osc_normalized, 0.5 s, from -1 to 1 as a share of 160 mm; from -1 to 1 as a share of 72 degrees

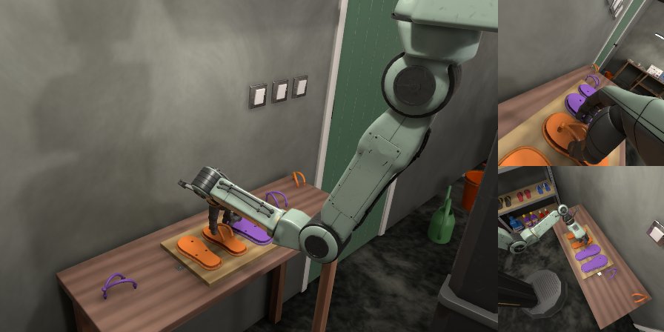R 604 -82 873, 13 -2 -99, 5 -100 3, 47, tips 20 23 149, 31 88 150, 8 90 149, -13 50 76. Camera -122 769 1616, 54 -73 -43, -79 -62 5

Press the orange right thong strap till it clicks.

[-0.042, 0.006, 0.092, 0.023, -0.091, -0.031, 0.20, 0.000, 0.000, 0.000, 0.000, 0.000, 0.000, 0.000, -0.007, 0.000, 0.000, -0.004, 0.006]
